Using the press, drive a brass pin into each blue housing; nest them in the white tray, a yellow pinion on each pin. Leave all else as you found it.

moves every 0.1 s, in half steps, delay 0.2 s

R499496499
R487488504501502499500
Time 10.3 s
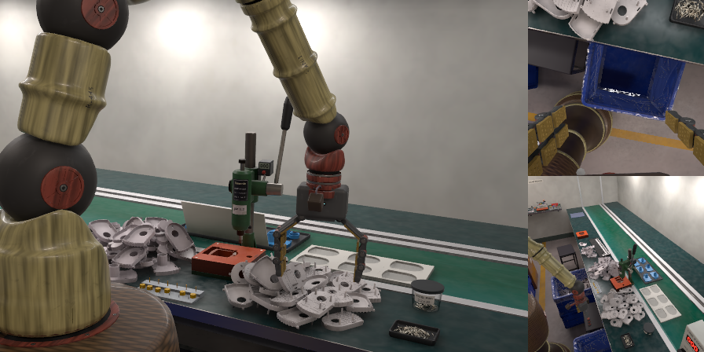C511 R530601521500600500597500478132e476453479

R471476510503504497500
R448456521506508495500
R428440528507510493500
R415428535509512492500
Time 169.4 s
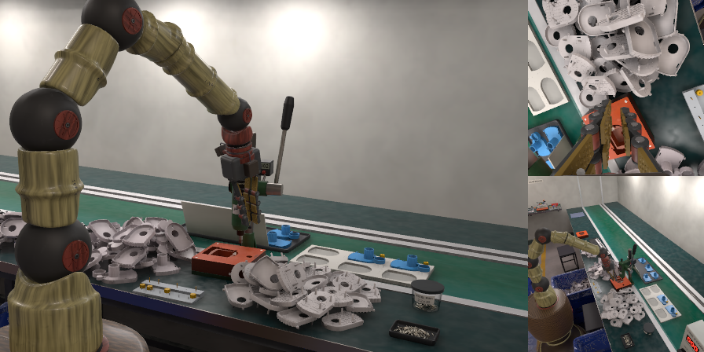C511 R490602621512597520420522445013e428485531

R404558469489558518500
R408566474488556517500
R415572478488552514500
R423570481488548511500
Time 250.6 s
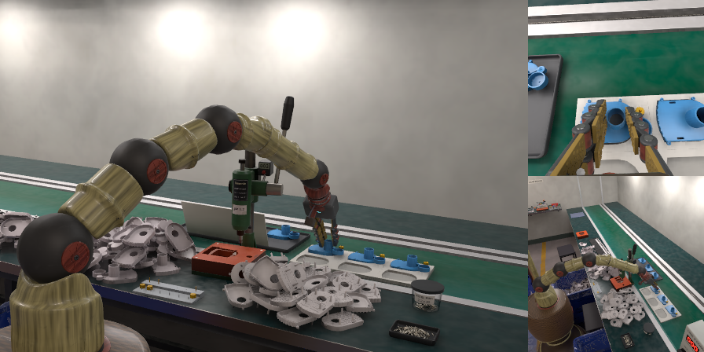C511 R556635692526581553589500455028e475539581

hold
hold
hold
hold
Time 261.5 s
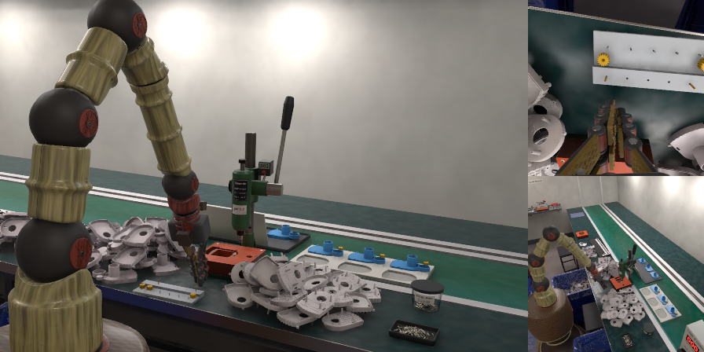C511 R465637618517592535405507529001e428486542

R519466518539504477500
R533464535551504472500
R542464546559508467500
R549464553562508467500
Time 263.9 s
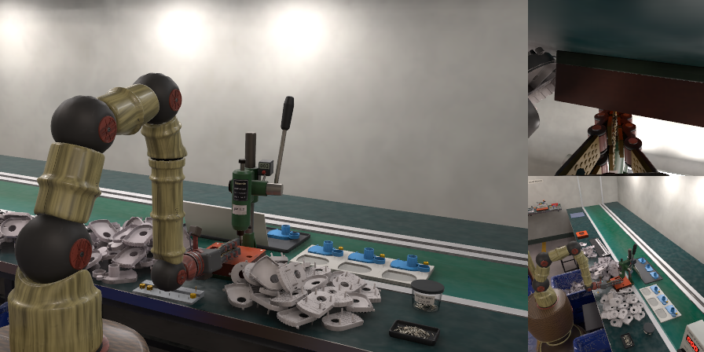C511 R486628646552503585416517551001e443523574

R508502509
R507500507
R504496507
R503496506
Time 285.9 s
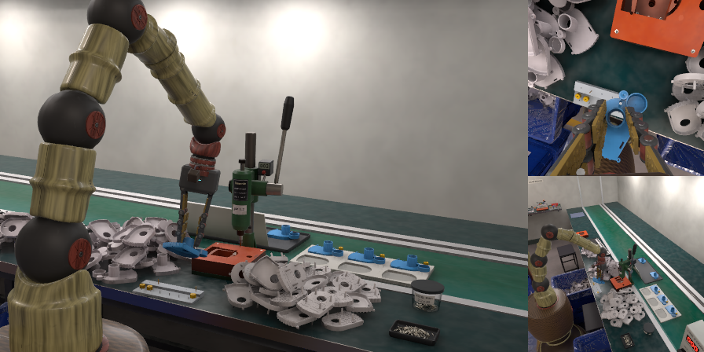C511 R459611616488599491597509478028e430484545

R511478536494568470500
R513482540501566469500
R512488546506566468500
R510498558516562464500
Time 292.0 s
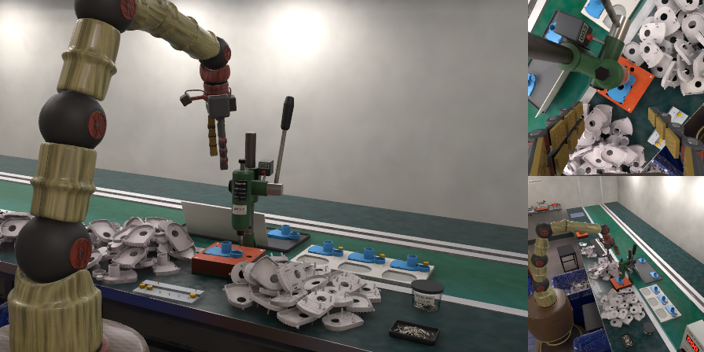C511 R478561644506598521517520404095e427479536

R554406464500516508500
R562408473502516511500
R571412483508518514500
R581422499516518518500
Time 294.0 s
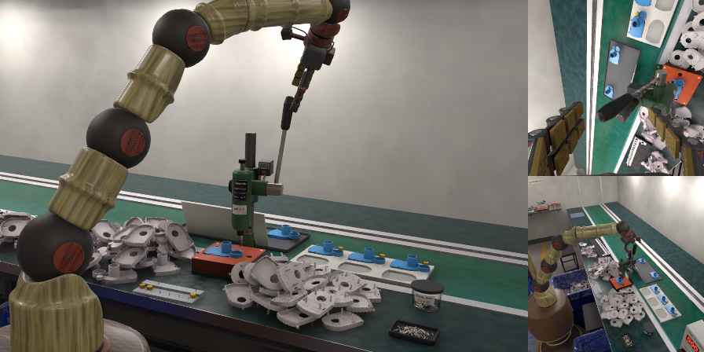C511 R525523650479577560481557420095e460492544

R494498500
hold
hold
R491514511
R485532525
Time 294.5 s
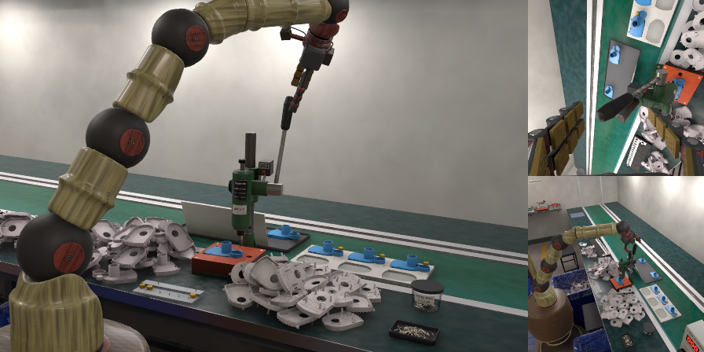C511 R525523650479577560481557420095e460492544

R480554543
R477558546500500500461
R474552522
R471530486503500500460
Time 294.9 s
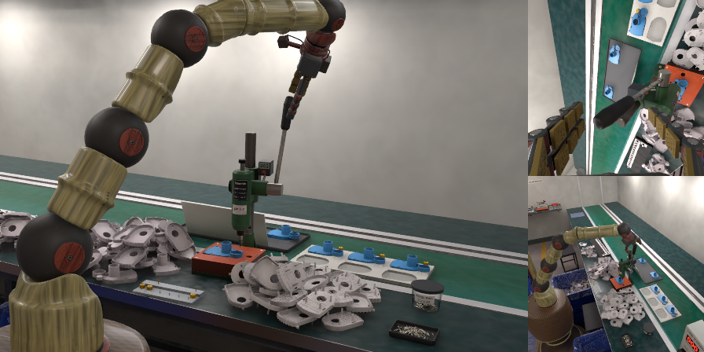C511 R522531656479577560481557420095e459493547

R468504439
R470494405
R470502391
R472518396497500500460
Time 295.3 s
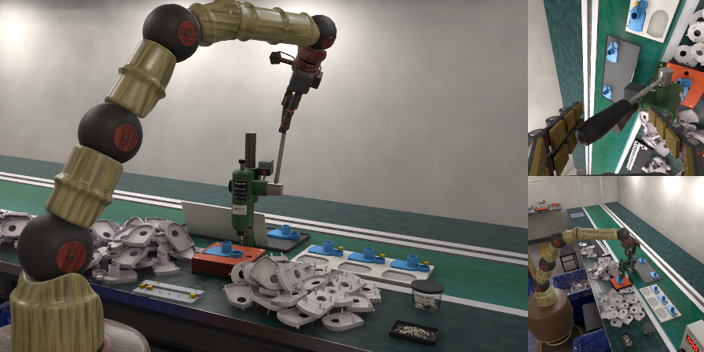C511 R517537652479576561480558421093e451486538

R474534401500500500460
R477542407504498499460
R479544419511498498466
R481542433516498496500
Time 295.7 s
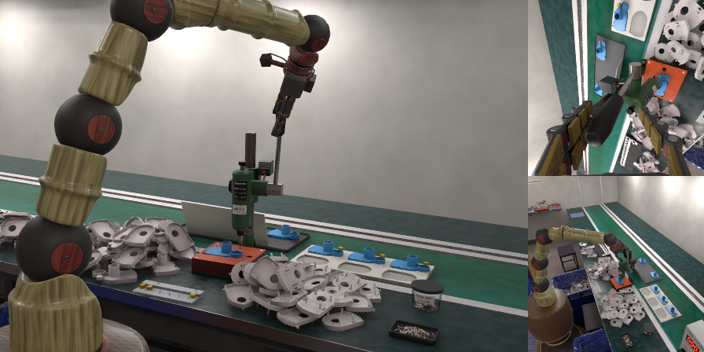C511 R512541631480575563480560422059e440479525

R485538448517500495500
R489536459517500495500
R490532466517500495500
R493530469517500495500
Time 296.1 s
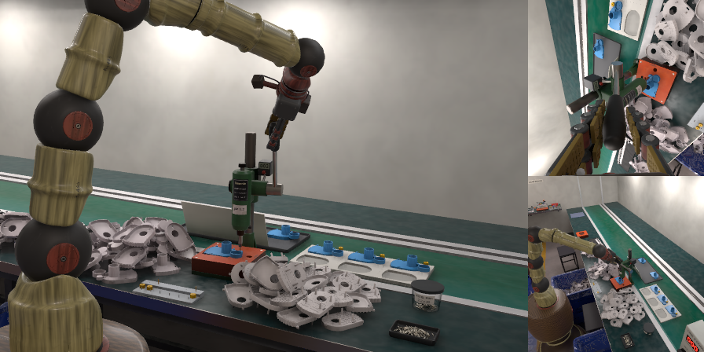C511 R509550619482568571482569430030e434477517

R493530471517500495500
R493532471517500495500
R491534473519500496500
R493536474519498496500
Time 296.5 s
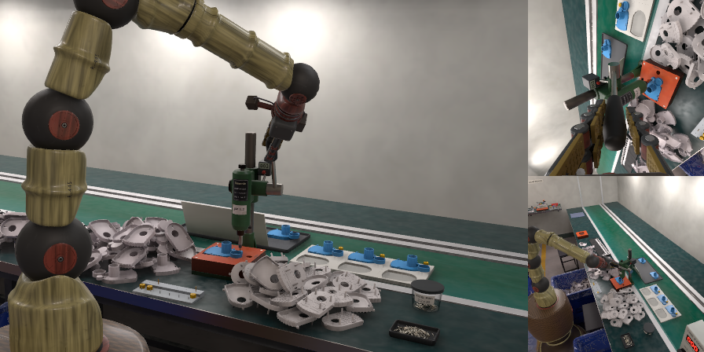C511 R508556613484559579485578439030e432477514

R491538476517498495500
R492540477516500496500
R492542477516500496500
R492544480516500496500
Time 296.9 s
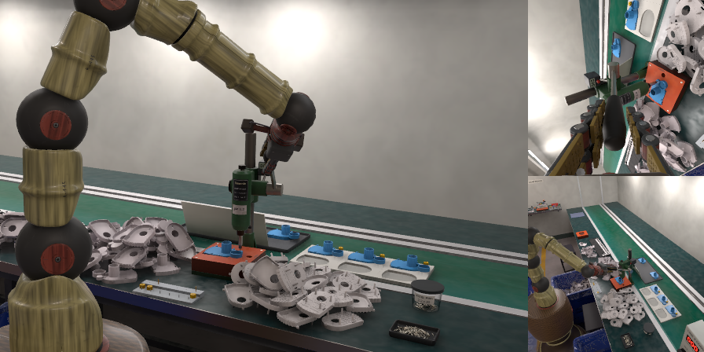C511 R507563608486547587489587451031e434478513

R494546481516498496500
R492548483516498496500
R494550484516498496500
R493552487514500498500
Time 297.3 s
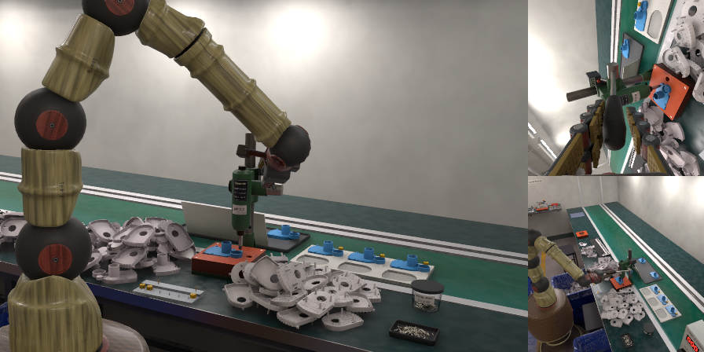C511 R506570605487535593492593464032e440481514

R495550488513500499500
R495544491510498499507
R496534493
R495530494499498501490
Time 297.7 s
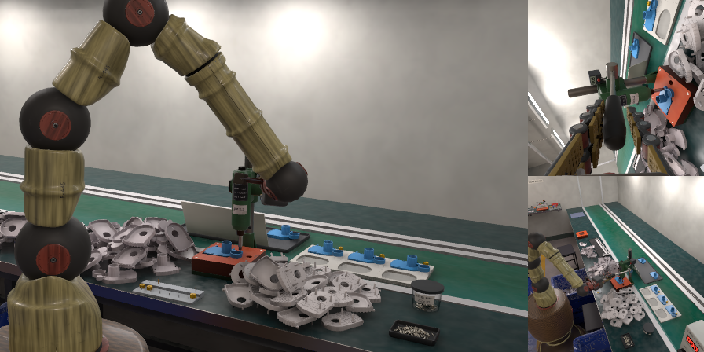C511 R505577603488523597495597476036e447485516

R495530494497500503492
Re536494510
Re536494510
Re536494510
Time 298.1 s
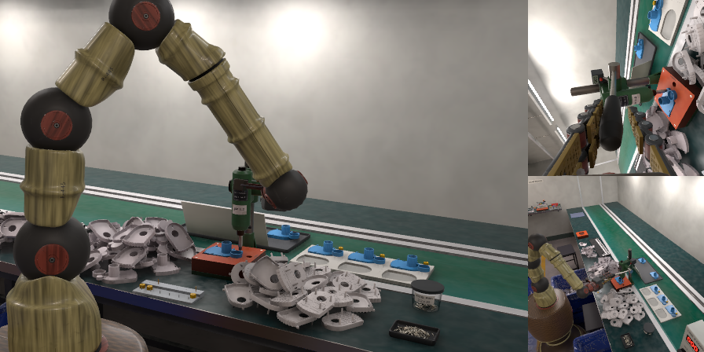C511 R505577603489522597496597478037e448485516

Re536494510
Re536494510
Re536494510
Re536494510
Re536494510
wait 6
R496510498493498504463
R498486504486498505500
R501450516471500507500
R503418530457500510540
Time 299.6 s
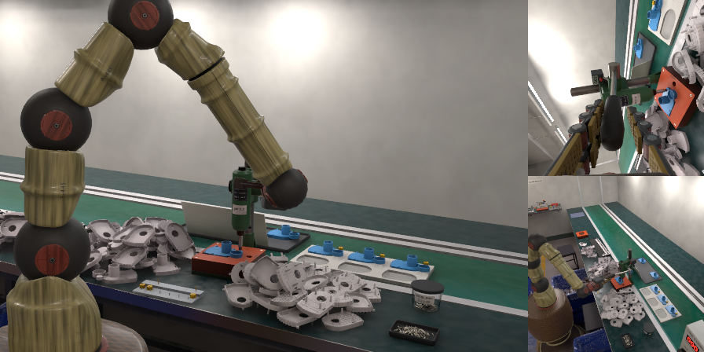C511 R506575604487526596494596473031e446484515

R504400543449500512540
R508400553441498513540
R510404564441500513540
R514412571447500511540
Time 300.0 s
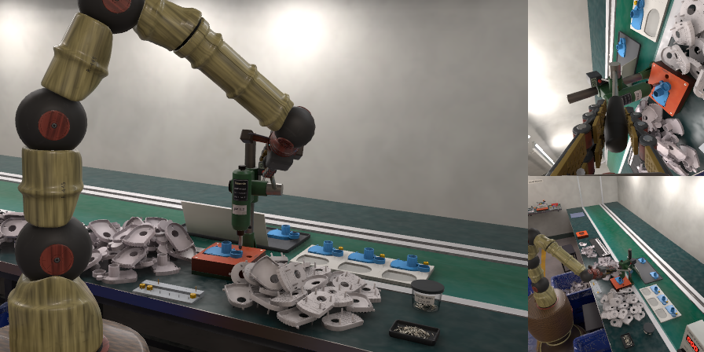C511 R507559611484553583487582445027e433477514

R518422581459502508540
R522432589470502506540
R523442596484502504540
R523454601494500503538
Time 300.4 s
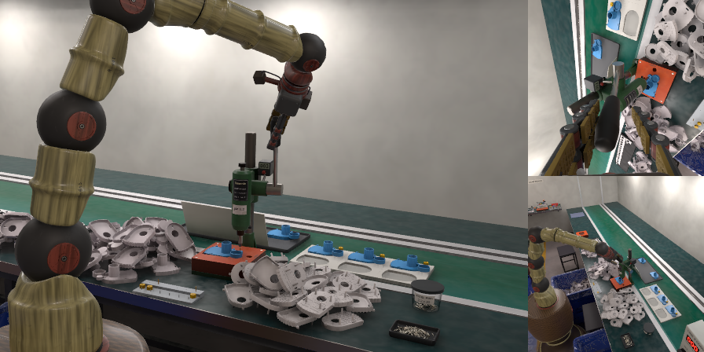C511 R511544628480575562481560422057e440479525

R523468604
R524482606
R526488596
R528486578
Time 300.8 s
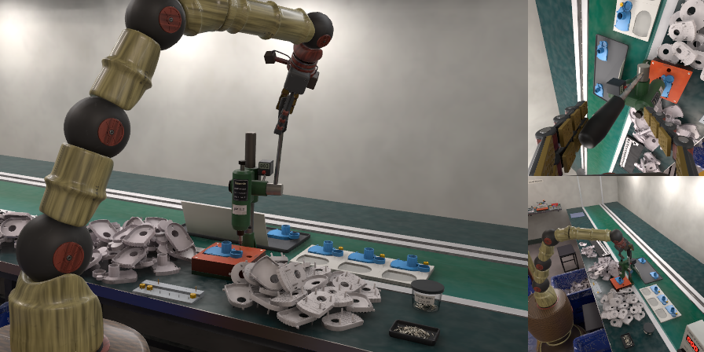C511 R517537649478578559481556419092e452487540

R526462525
R522440477
R513436455
R507456466
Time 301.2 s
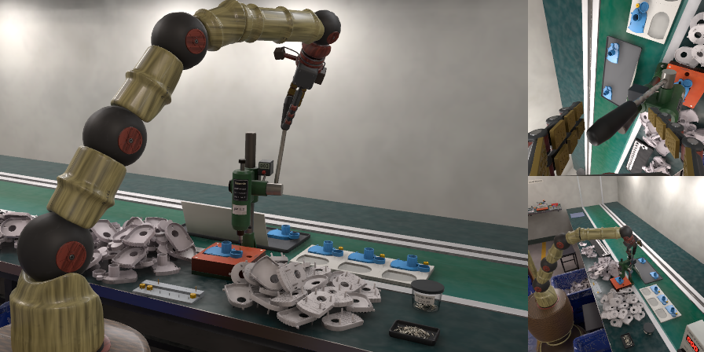C511 R522532657478577560480556420095e459493546

R503484489
hold
R499500501
hold
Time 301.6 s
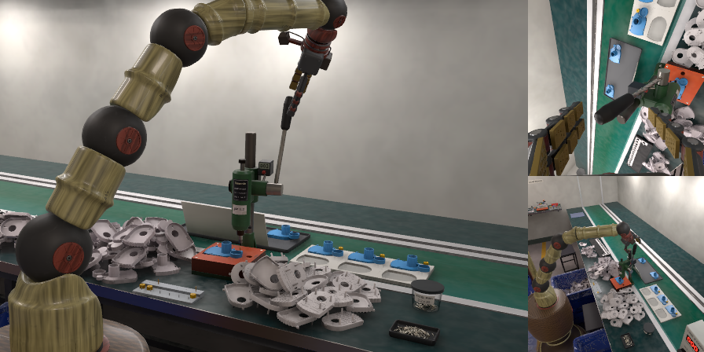C511 R524526653478577560480557420095e459492545

hold
hold
R482492487499500493460
R466486469498498489460
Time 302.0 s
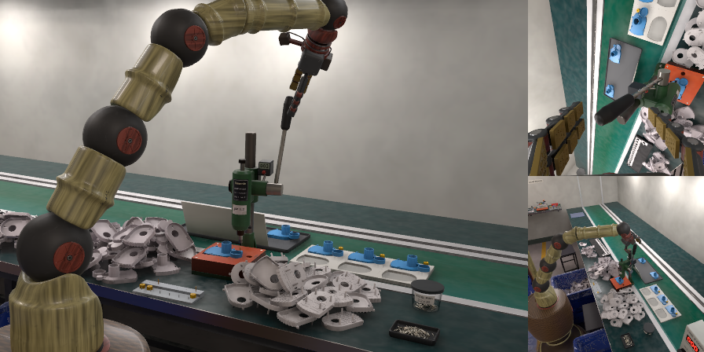C511 R524526652479577561481557420095e459492544

R438480445497496479460
R423488432495494472500
R415510432493492466500
R418536437490490466460
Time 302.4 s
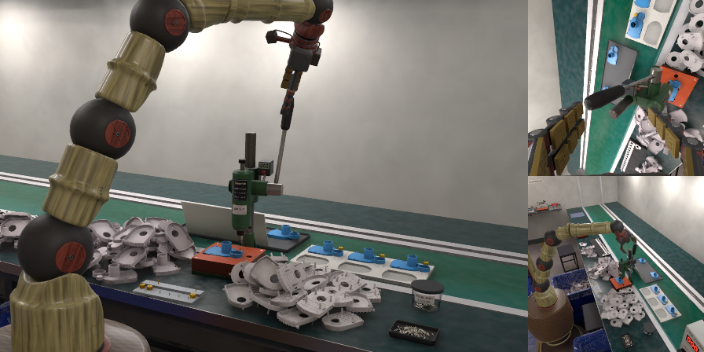C511 R512524641490580559492558419086e444482534

R426560449490490466462
R431572455491490467500
R432576456491490467500
R432578459490490468500
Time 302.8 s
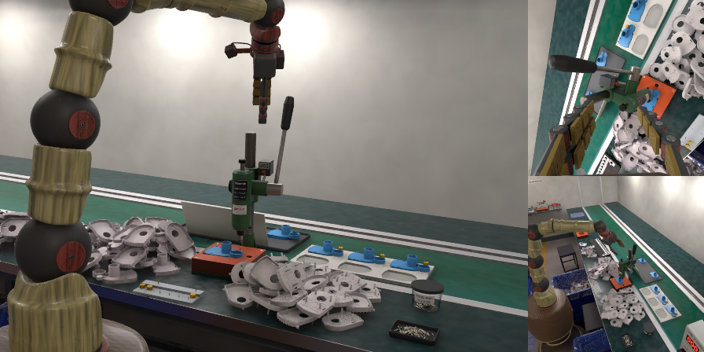C511 R498535633504584555509554416056e424475519

R435582465490488468500
R439588472490488468500
R445592482490488468500
R449596492490490468500
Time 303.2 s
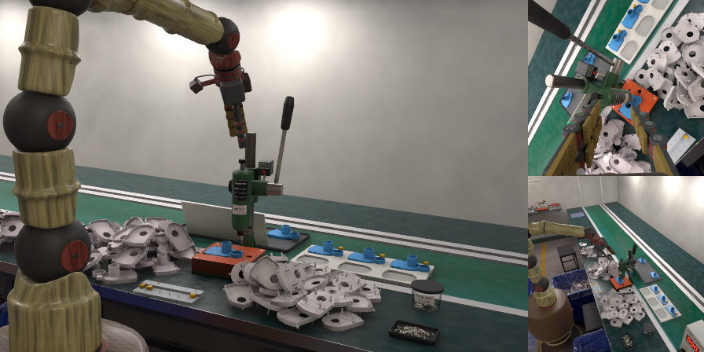C511 R485553626520584550527544414044e413474508

R457598504490490468500
R463600516490490471500
R471598527490490471500
R479600536491490473500
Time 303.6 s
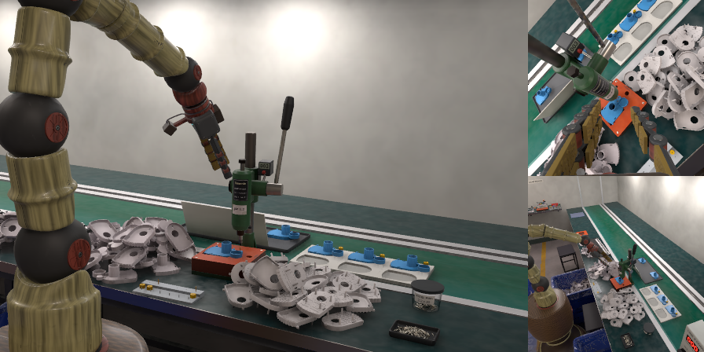C511 R476573627535582546541531414044e412475508

R484596545493492474500e522522591
R488596549492494477500
R491594552492494477500
R494592552492494477500
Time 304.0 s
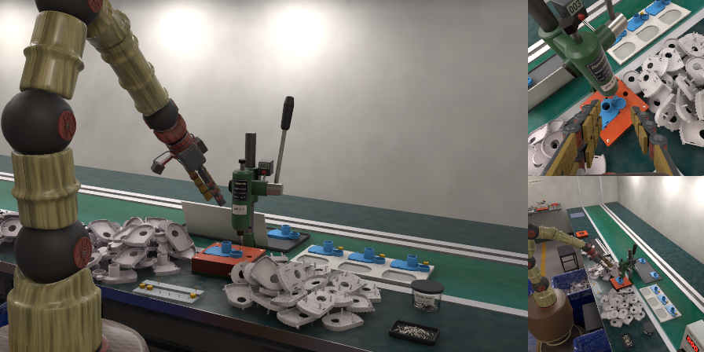C511 R472594636547578542550516415044e416479525

R497584547492496477500
R497572541495496480500
R499554531496498484500
R501532518499498490500
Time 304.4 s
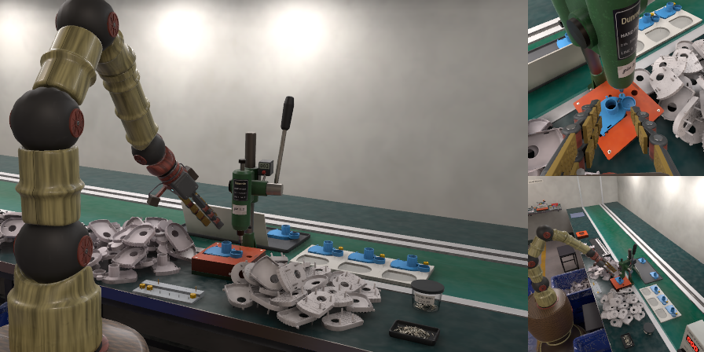C511 R470614647557572540555502416044e417490544

R504512507500500494500
hold
hold
hold
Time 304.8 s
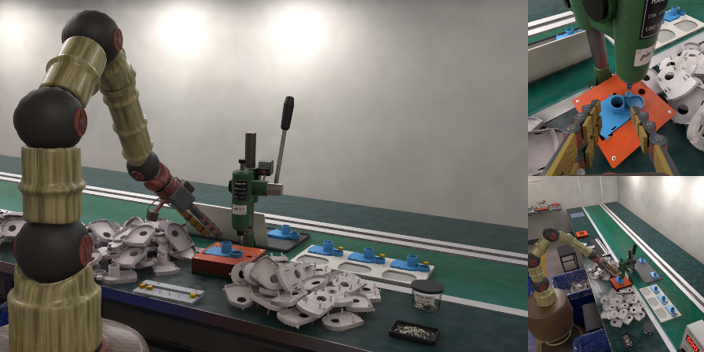C511 R470617649560570539555500416044e417494549

hold
R504496499
R506496497
R506496497
hold
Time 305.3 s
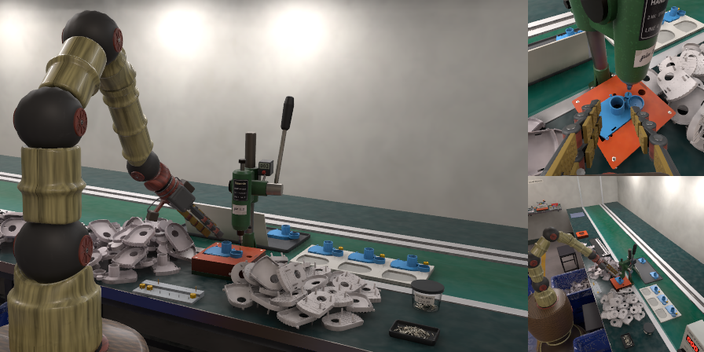C511 R470617649560570539555500416044e417494549

hold
R511510503
R522522512
R532536517499500501500
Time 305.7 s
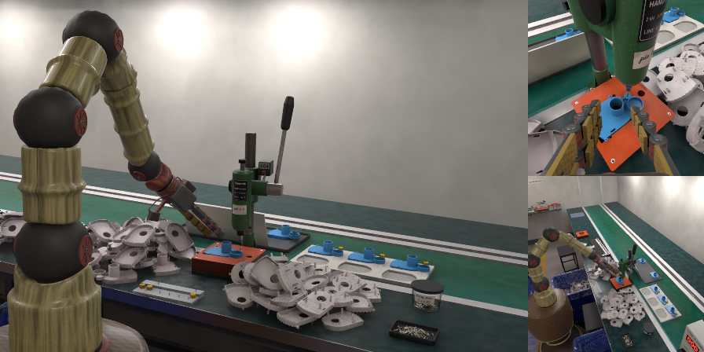C511 R471618649560570539555500416044e418494550

R533536518
R526530514
R519520509
R510508502
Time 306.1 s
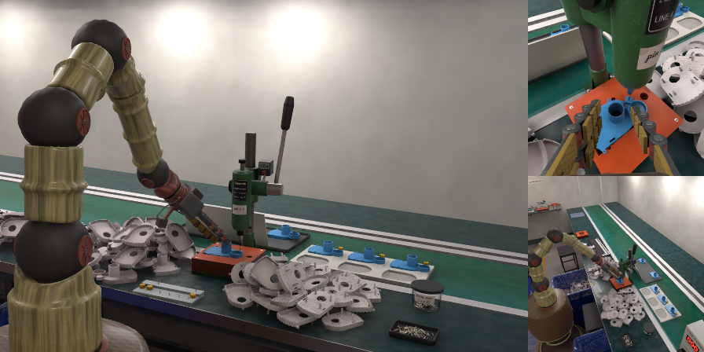C511 R477625653559571538555499416044e421500557

hold
hold
R500496497500500500472
hold
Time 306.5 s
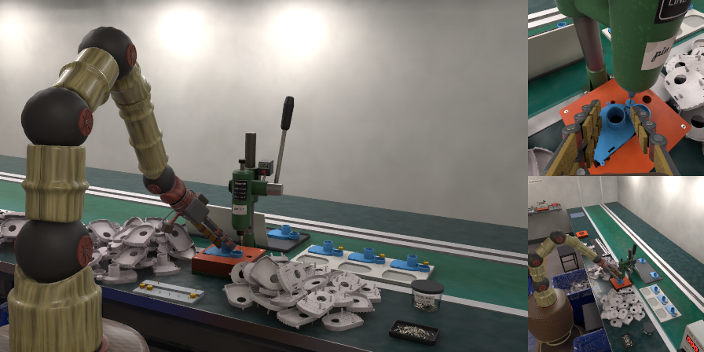C511 R478627654559571539555500416044e422501558

R501498499
hold
hold
R500496497
hold
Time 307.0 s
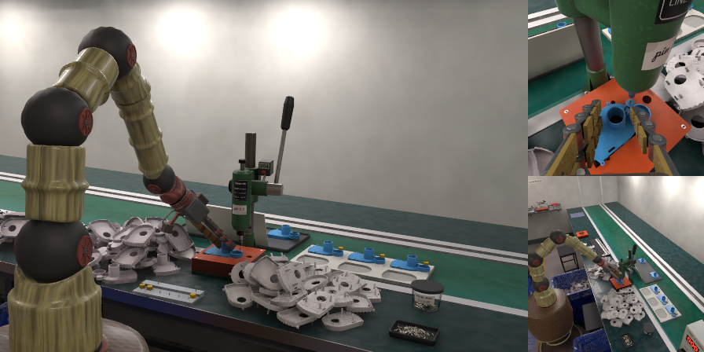C511 R479627654559571538555499416037e422501558

hold
hold
hold
hold
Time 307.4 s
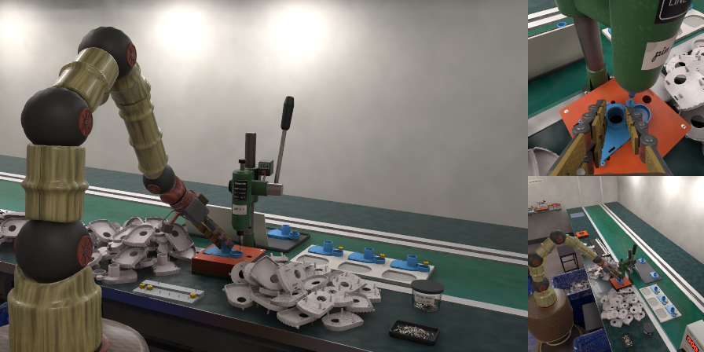C511 R479627654559571538555499416028e422501558

hold
hold
hold
R500496497
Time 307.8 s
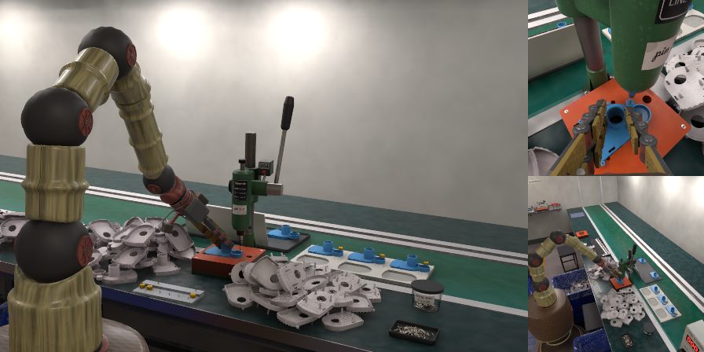C511 R479627654559571538555499416028e422501558

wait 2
R500488497499500501500
R497480497497500503500
R486476488
R471478475
